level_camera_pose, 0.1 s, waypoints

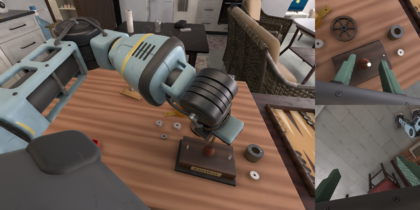R 337 244 -503, 0 100 0, -77 0 64, 110. L 161 333 259, 39 86 33, 66 -1 -75, 46. Base. Head 40 42. Camera 1296, 0 67 74, 100 0 0
R584561124500600500423500564110 L540583315539586533566499425046 B500500500 E500500

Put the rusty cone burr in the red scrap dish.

L541592315539586533566499425046
